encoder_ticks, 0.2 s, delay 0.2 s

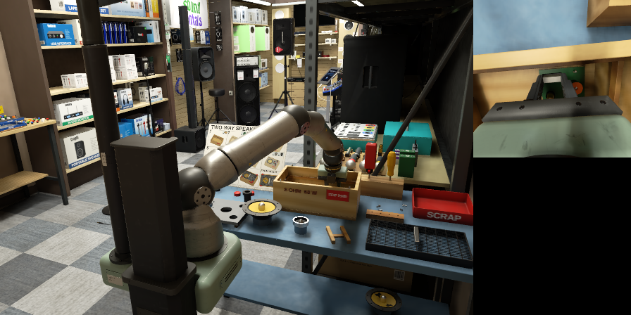R joints 32 66 22 60 -20 44 -14, 724 -247 41, 24 1 -97, 3 -100 0, 35. Torso joints 548. Base. Camera -688 -463 655, 86 40 -31, 40 -91 -4
2409,2801,2293,2727,1826,2553,1892,35,548,0,0,2048

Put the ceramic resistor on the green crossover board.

2409,2803,2292,2728,1826,2551,1892,50,548,0,0,2048
